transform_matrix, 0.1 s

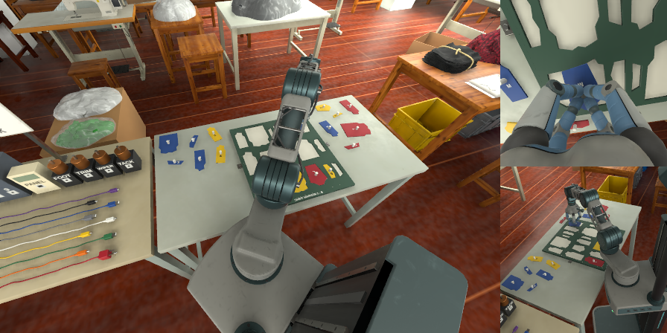R 326 -611 69, 0 1 -100, 100 4 0, 5, tips 0 -13 156, 12 0 157, 0 12 157, -12 0 157. Base. Head -48 54. Camera -11 108 722, 39 -44 -81, -74 -67 0
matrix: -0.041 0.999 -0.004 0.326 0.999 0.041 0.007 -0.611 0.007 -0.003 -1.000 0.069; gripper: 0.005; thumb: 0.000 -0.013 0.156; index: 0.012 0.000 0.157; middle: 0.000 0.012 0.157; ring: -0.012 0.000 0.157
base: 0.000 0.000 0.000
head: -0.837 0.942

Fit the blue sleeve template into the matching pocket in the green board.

matrix: 0.035 0.999 0.002 0.315 0.999 -0.035 0.000 -0.645 0.000 0.002 -1.000 0.065; gripper: 0.000; thumb: 0.000 0.005 0.145; index: -0.018 0.000 0.136; middle: 0.000 -0.018 0.136; ring: 0.018 0.000 0.135
